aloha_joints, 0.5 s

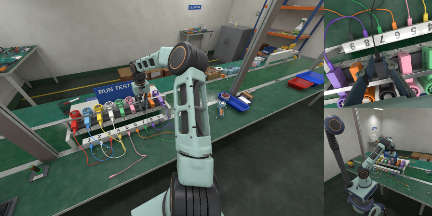R joints 30 47 41 80 -32 65 16, 607 -49 175, 1 -1 -100, -1 100 -1, 24. Torso joints 324. Base. Camera -4 99 717, 67 -32 -67, -43 -90 0
[0.521, 0.814, 0.717, 1.400, -0.564, 1.128, 0.273, 0.17, 0.324, 0.000, 0.000, 0.000]

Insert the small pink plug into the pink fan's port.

[0.567, 0.655, 0.850, 1.689, -0.555, 1.054, 0.130, 0.17, 0.326, 0.000, 0.000, 0.000]
